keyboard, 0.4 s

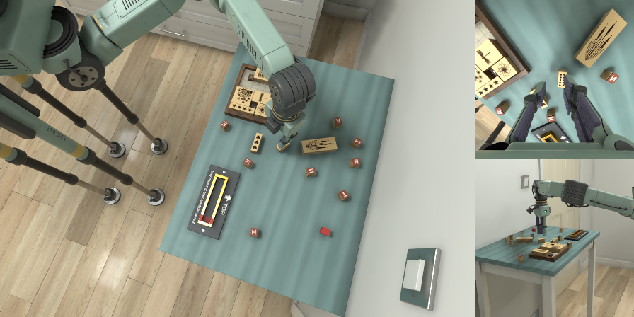R 70 760 306, -1 100 0, 64 1 -77, 32. Base. Camera 832, -6 95 30, 100 6 0

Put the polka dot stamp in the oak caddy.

> d5 f5 s12 e4
